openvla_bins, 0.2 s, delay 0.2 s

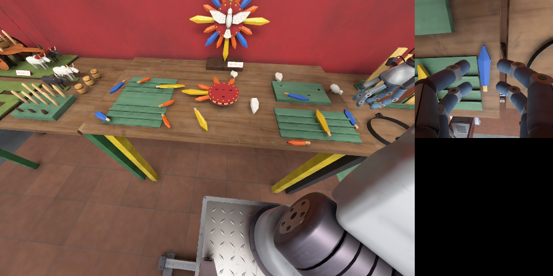R 641 -147 559, -10 54 83, 98 18 1, 36, tips 18 -26 147, 18 26 146, -18 26 147, -18 -26 147. Base. Camera 1299, 0 -56 -83

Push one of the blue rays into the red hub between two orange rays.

127 131 129 128 129 127 54 128 131 128 128 125 128 128 125 128 128 132 128 128 128 128
